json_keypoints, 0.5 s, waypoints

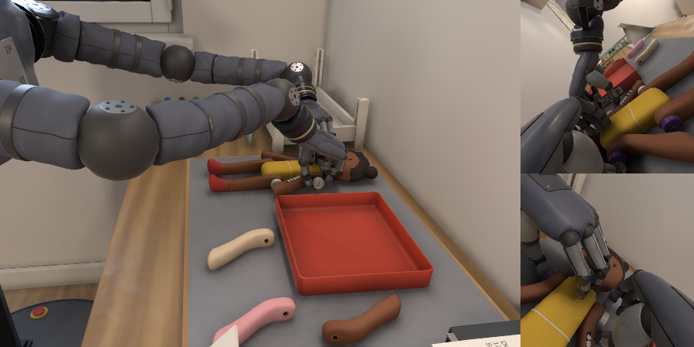R 689 32 812, 0 11 -99, 95 31 4, 17, tips 15 24 124, 15 69 125, 7 43 74, -9 40 66, -22 39 59. L 675 116 820, 9 -39 -92, -13 91 -40, 56, tips 15 -12 124, 21 -83 125, 4 -83 125, -12 -83 121, -27 -85 109. Base. Camera 551 -733 1217, 2 89 -46, 100 -1 2
{"right": {"points": [688.8, 18.9, 930.9, 671.7, 26.3, 810.9, 707.0, 37.7, 812.3], "thumb": [14.8, 24.2, 124.2], "index": [15.3, 69.0, 125.3], "middle": [6.5, 43.4, 74.2], "ring": [-9.5, 39.9, 65.8], "little": [-21.7, 39.0, 59.1]}, "left": {"points": [663.8, 162.4, 929.7, 670.0, 150.6, 804.5, 679.9, 81.5, 834.6], "thumb": [15.4, -12.2, 124.3], "index": [20.8, -83.3, 125.0], "middle": [3.7, -83.0, 124.8], "ring": [-12.4, -83.2, 121.3], "little": [-27.3, -84.7, 109.0]}, "base": [0.0, 0.0, 0.000]}

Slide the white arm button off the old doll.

{"right": {"points": [694.1, 18.2, 926.7, 676.6, 25.5, 806.8, 711.0, 36.8, 808.0], "thumb": [15.1, 25.7, 124.2], "index": [15.2, 67.4, 125.3], "middle": [6.4, 43.3, 73.9], "ring": [-9.5, 39.9, 65.0], "little": [-21.4, 39.1, 58.6]}, "left": {"points": [666.1, 158.0, 915.7, 670.6, 149.2, 790.8, 679.5, 82.3, 816.7], "thumb": [14.7, -12.0, 124.4], "index": [20.9, -79.1, 125.9], "middle": [4.9, -79.8, 125.7], "ring": [-12.8, -81.4, 121.2], "little": [-27.5, -84.6, 109.7]}, "base": [-0.1, 0.0, 0.000]}
